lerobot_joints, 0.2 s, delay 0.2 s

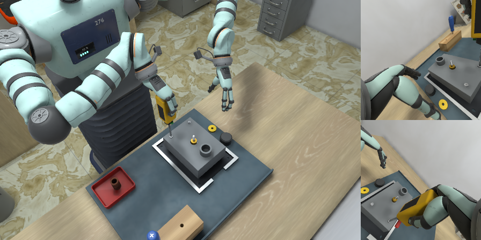R joints 87 28 -65 117 100 -134 147, 419 33 261, 1 0 -100, 100 0 1, 36, tips 13 14 104, 18 62 105, 4 63 105. L joints 69 86 -77 124 73 -39 70, 457 223 179, -7 -29 -95, -97 24 0, 81, tips 12 11 103, 18 -89 104, 4 -89 105. Torso joints 252. Base. Camera 864 -262 877, -49 37 -79, 66 75 -5
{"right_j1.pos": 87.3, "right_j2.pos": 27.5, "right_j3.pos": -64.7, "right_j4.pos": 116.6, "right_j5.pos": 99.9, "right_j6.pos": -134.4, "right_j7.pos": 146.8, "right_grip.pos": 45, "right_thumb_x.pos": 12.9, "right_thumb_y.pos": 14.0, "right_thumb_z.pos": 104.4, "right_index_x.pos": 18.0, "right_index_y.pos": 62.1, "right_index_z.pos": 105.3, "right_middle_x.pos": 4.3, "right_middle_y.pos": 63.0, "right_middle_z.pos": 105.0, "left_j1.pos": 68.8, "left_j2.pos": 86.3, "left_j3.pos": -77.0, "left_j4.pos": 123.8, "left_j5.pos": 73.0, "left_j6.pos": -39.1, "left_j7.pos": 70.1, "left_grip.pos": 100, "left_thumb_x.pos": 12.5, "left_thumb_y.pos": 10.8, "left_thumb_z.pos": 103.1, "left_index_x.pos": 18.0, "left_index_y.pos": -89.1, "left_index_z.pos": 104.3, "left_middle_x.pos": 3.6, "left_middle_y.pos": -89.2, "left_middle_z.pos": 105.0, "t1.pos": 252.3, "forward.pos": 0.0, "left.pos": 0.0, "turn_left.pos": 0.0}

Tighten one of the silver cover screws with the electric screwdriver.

{"right_j1.pos": 87.0, "right_j2.pos": 27.3, "right_j3.pos": -65.0, "right_j4.pos": 116.3, "right_j5.pos": 99.4, "right_j6.pos": -134.3, "right_j7.pos": 146.7, "right_grip.pos": 26, "right_thumb_x.pos": 18.1, "right_thumb_y.pos": 45.8, "right_thumb_z.pos": 94.2, "right_index_x.pos": 17.0, "right_index_y.pos": 41.0, "right_index_z.pos": 99.2, "right_middle_x.pos": 3.5, "right_middle_y.pos": 52.9, "right_middle_z.pos": 102.0, "left_j1.pos": 68.8, "left_j2.pos": 86.2, "left_j3.pos": -77.0, "left_j4.pos": 123.7, "left_j5.pos": 73.1, "left_j6.pos": -39.1, "left_j7.pos": 70.0, "left_grip.pos": 100, "left_thumb_x.pos": 12.6, "left_thumb_y.pos": 10.7, "left_thumb_z.pos": 102.6, "left_index_x.pos": 17.9, "left_index_y.pos": -88.5, "left_index_z.pos": 105.0, "left_middle_x.pos": 3.6, "left_middle_y.pos": -89.4, "left_middle_z.pos": 105.0, "t1.pos": 252.1, "forward.pos": 0.2, "left.pos": -0.1, "turn_left.pos": 0.0}
